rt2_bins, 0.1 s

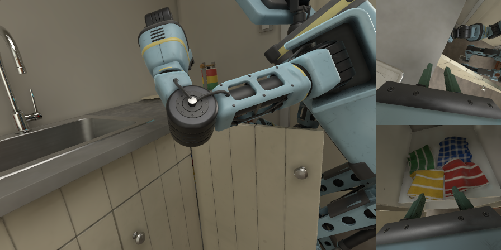R 522 -24 636, 72 5 -69, 7 -100 0, 67. L 474 253 1011, 8 -46 -88, -98 -17 0, 30. Base. Camera 99 819 1064, 53 -80 -26, -85 -52 -12

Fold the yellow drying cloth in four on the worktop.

0 135 133 125 127 130 129 110 128 128 128 128 128 128 185 128 128 128
